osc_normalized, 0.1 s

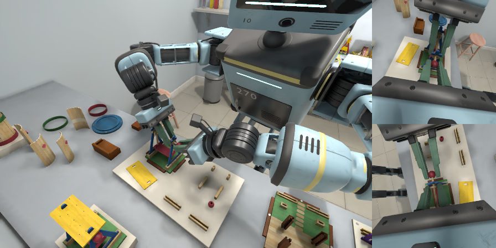R 521 -95 926, -8 50 -86, 99 14 -1, 18. L 517 -51 923, 11 -81 -58, -99 -13 0, 16. Base. Camera 784 217 1326, -57 -52 -64, -69 72 2

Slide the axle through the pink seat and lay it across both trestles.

[0.000, 0.000, 0.000, 0.000, 0.000, 0.000, 0.85, 0.002, -0.020, 0.000, 0.000, 0.000, 0.000, 0.77, 0.000, 0.000, 0.000]
